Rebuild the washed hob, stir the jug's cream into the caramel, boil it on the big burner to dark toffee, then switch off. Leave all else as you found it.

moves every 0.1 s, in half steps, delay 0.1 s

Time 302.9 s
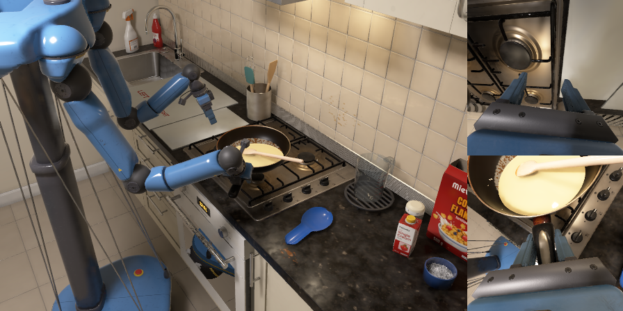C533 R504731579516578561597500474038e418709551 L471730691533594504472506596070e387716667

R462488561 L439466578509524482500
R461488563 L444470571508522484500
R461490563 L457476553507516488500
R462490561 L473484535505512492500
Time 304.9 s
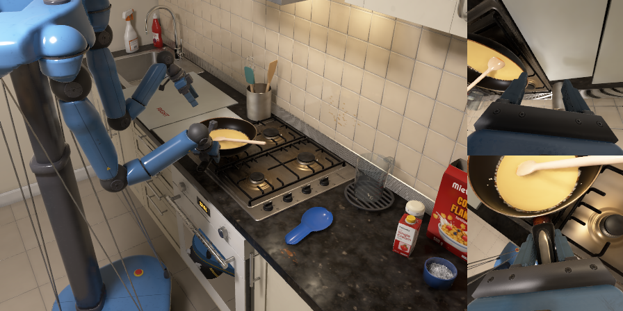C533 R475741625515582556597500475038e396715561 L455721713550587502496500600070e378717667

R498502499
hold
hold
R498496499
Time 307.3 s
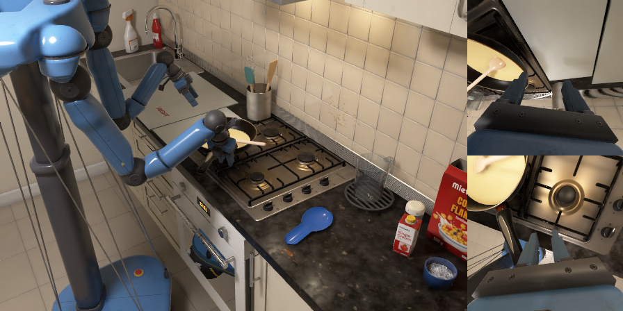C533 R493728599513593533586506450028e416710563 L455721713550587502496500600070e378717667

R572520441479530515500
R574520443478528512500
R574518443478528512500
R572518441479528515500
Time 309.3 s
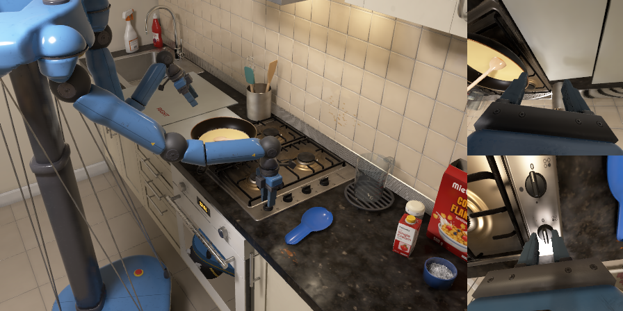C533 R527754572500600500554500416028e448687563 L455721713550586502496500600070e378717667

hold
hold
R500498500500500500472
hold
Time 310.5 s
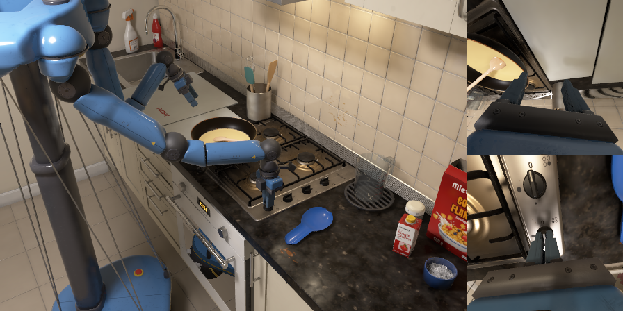C533 R527756572500600500553500416009e449687563 L455721713550587502496500600070e378717667

R499498502501456498500
R499498502501442498500
R499498502503430499500
R499498502502424501500
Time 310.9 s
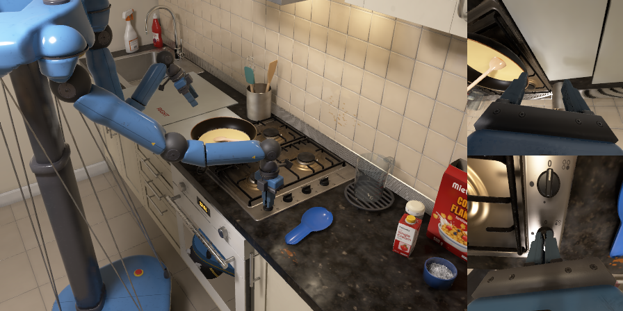C533 R527756572500600500576500435009e449687563 L455721713550587502496500600070e378717667

R499498502500422500500
R499498502500422500500
R499498502502424501500
R499498502502426501500
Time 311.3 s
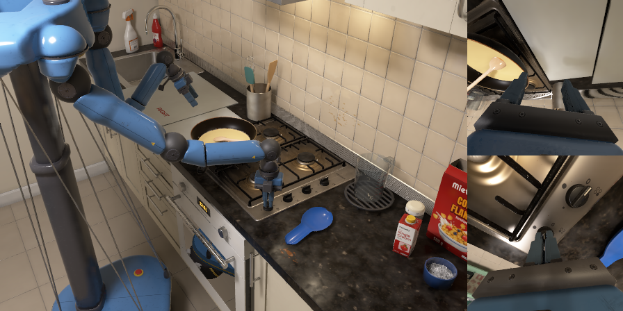C533 R527756572500600500598500481009e449687563 L455721713550587502496500600070e378717667

R499498502502430501500
R499498502502436501500
R499498502502450501500
R499498502502466501500
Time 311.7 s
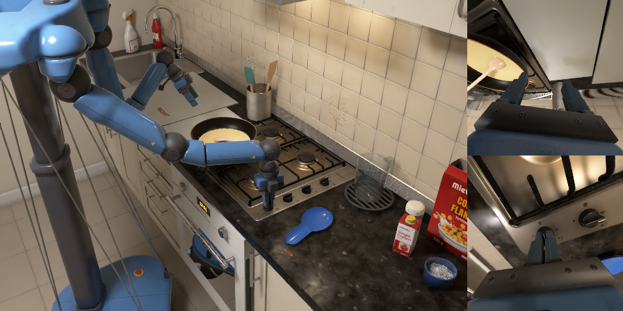C533 R527756572500600500592500539009e449687563 L455721713550587502496500600070e378717667

R499498502502482501500
hold
hold
hold
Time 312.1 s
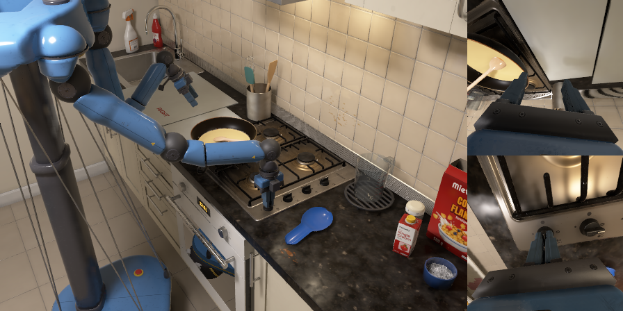C533 R527756572500600500585500553009e448687563 L455721713550587502496500600070e378717667

hold
hold
hold
hold
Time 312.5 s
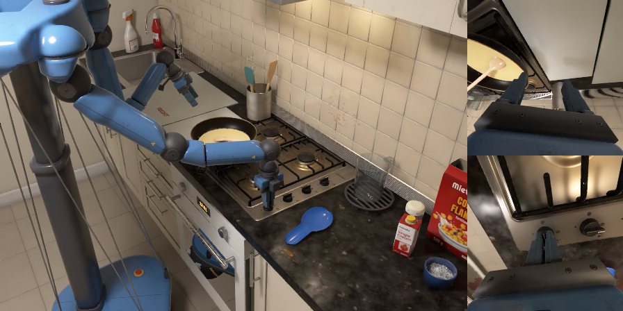C533 R527756572500600500585500553009e449687563 L455721713550587502496500600070e378717667

hold
hold
hold
hold
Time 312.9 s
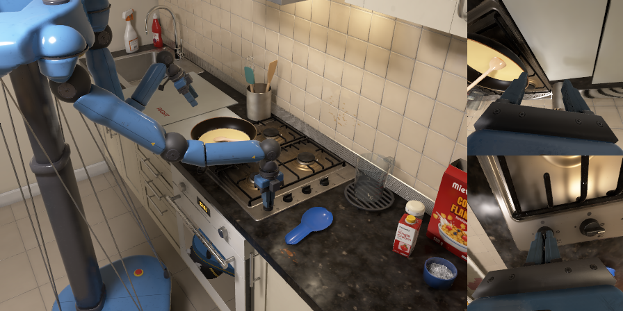C533 R527756572500600500585500553009e449687563 L455721713550587502496500600070e378717667

hold
hold
hold
hold
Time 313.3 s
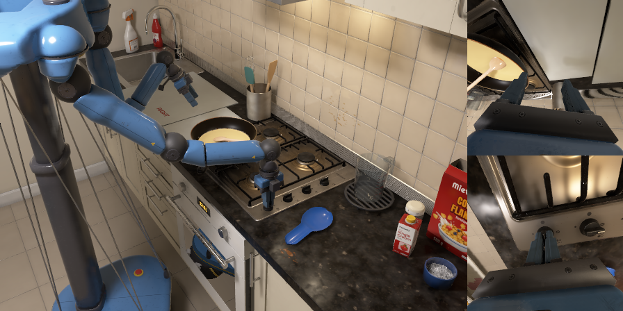C533 R527756572500600500585500553009e449687563 L455721713550587502496500600070e378717667

hold
hold
hold
hold
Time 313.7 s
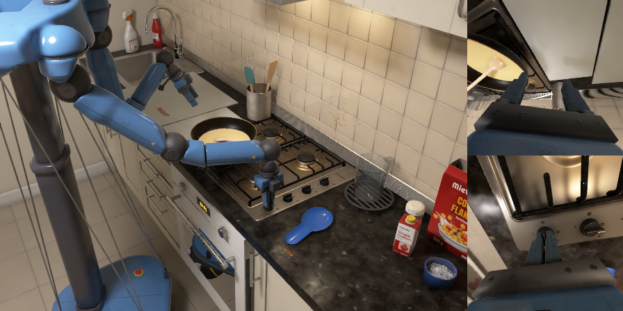C533 R527756572500600500585500553009e449687563 L455721713550587502496500600070e378717667

hold
hold
hold
hold
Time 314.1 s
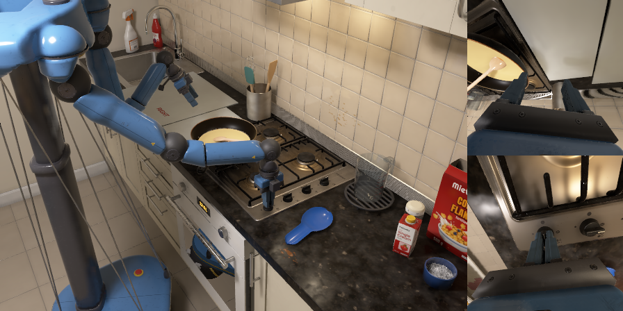C533 R527756572500600500585500553009e449687563 L455721713550587502496500600070e378717667

hold
hold
hold
hold
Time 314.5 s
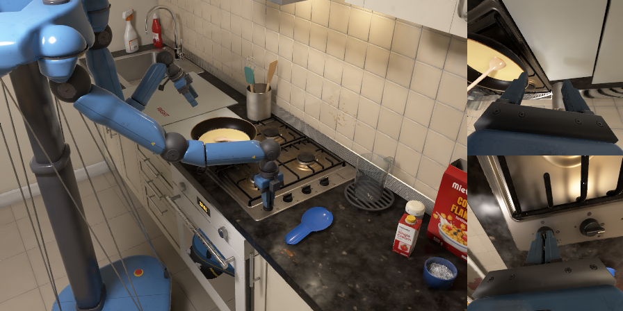C533 R527756572500600500585500553009e449687563 L455721713550587502496500600070e378717667

hold
hold
hold
hold
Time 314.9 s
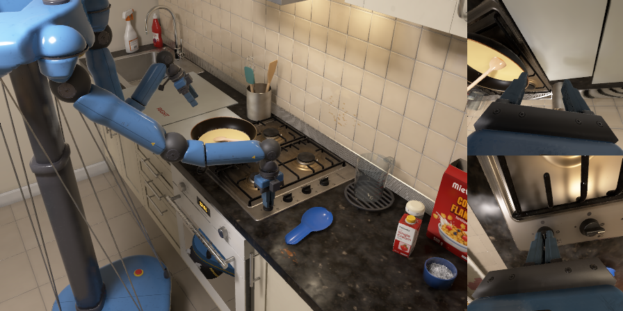C533 R527756572500600500585500553009e449687563 L455721713550587502496500600070e378717667

hold
hold
hold
hold
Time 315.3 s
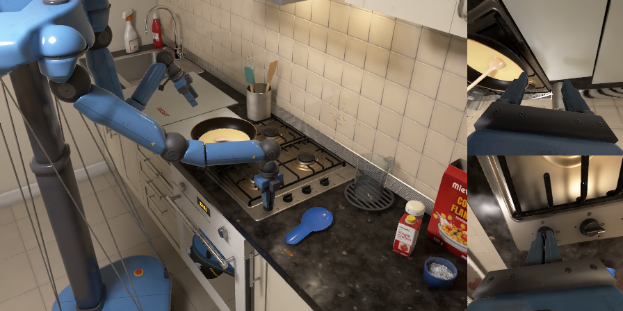C533 R527756572500600500585500553009e449687563 L455721713550587502496500600070e378717667

hold
hold
hold
hold
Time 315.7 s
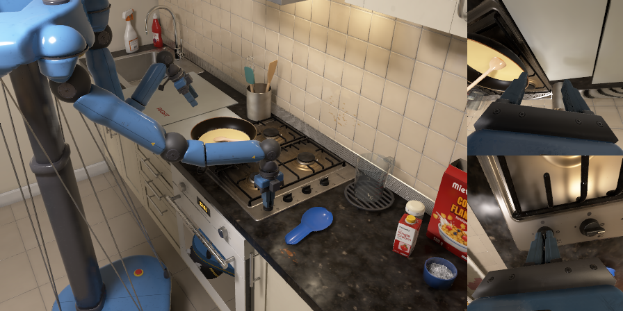C533 R527756572500600500585500553009e449687563 L455721713550587502496500600070e378717667

hold
hold
hold
hold
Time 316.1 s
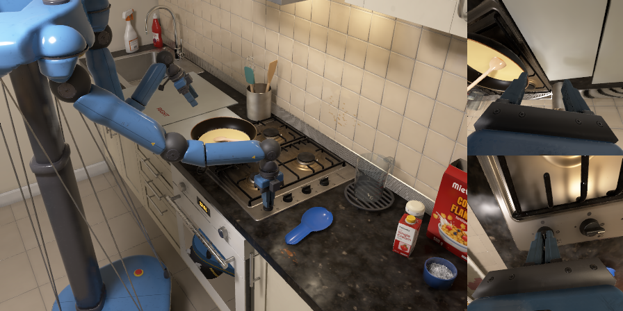C533 R527756572500600500585500553009e449687563 L455721713550587502496500600070e378717667

hold
hold
hold
hold
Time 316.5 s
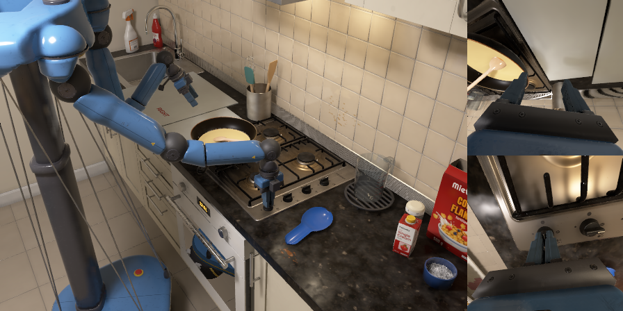C533 R527756572500600500585500553009e449687563 L455721713550587502496500600070e378717667

hold
hold
hold
hold
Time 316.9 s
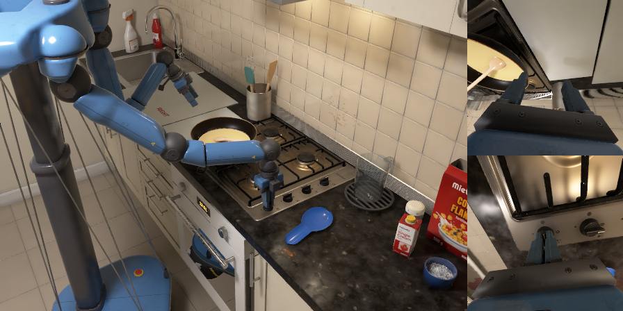C533 R527756572500600500585500553009e449687563 L455721713550587502496500600070e378717667

hold
hold
hold
hold
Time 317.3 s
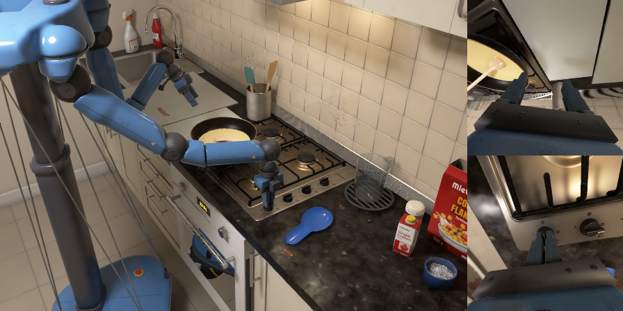C533 R527756572500600500585500553009e449687563 L455721713550587502496500600070e378717667

hold
hold
hold
hold
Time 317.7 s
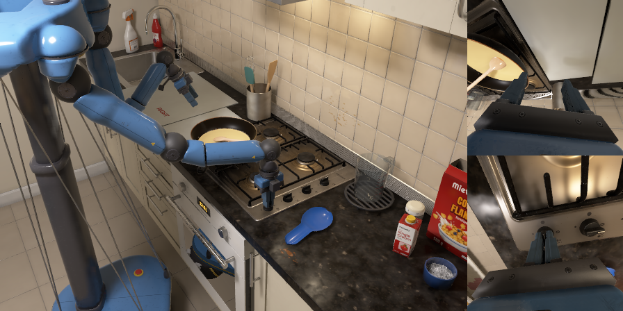C533 R527756572500600500585500553009e449687563 L455721713550587502496500600070e378717667

hold
hold
hold
hold
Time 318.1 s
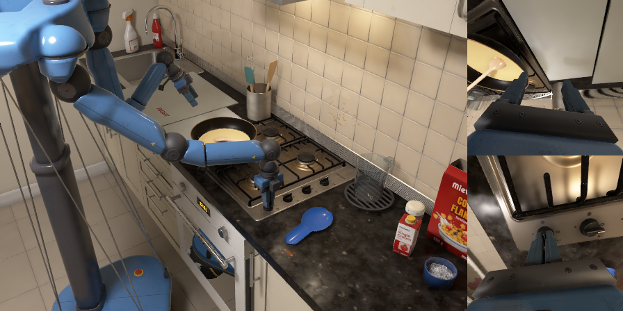C533 R527756572500600500585500553009e449687563 L455721713550587502496500600070e378717667

hold
hold
hold
hold
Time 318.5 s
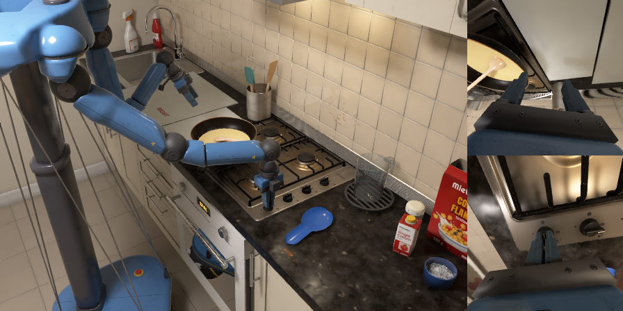C533 R527756572500600500585500553009e449687563 L455721713550587502496500600070e378717667

hold
hold
hold
hold
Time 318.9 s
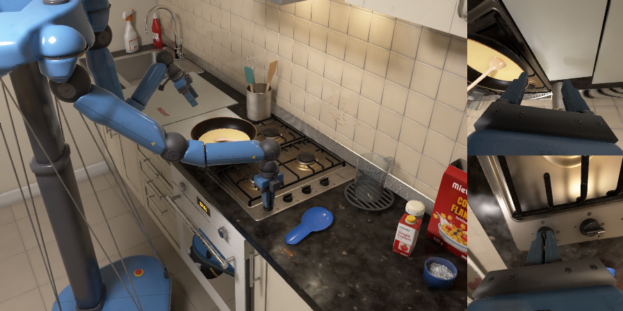C533 R527756572500600500585500553009e449687563 L455721713550587502496500600070e378717667

hold
hold
hold
hold
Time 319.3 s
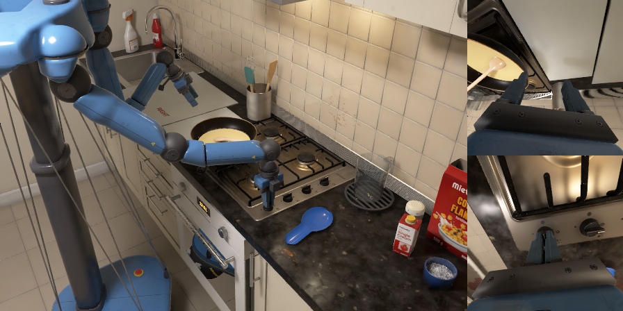C533 R527756572500600500585500553009e449687563 L455721713550587502496500600070e378717667

hold
hold
hold
hold
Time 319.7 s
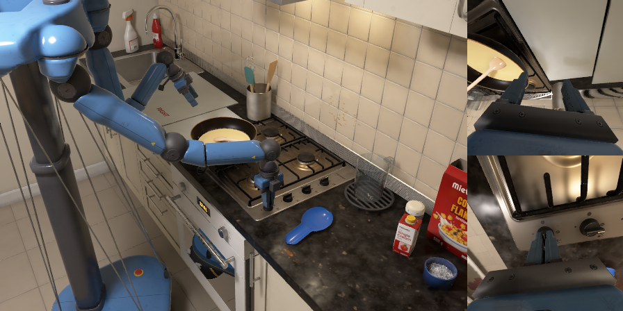C533 R527756572500600500585500553009e449687563 L455721713550587502496500600070e378717667

hold
hold
hold
hold
